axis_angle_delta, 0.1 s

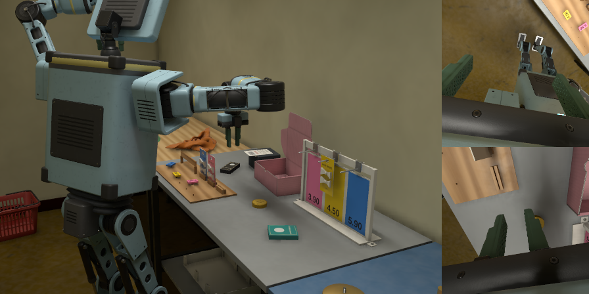R 350 -300 212, 0 -2 -100, 85 -53 1, 25. L 269 247 558, 0 0 -100, 0 -100 0, 110. Base. Camera -1227 -1265 747, 80 52 -28, 54 -84 0

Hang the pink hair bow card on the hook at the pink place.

right position: 0.4 5.4 -1.2; rotation: 1.00 -0.06 0.05 0.3
left position: 0.0 0.0 0.0
base: 0.0 0.0 0.0
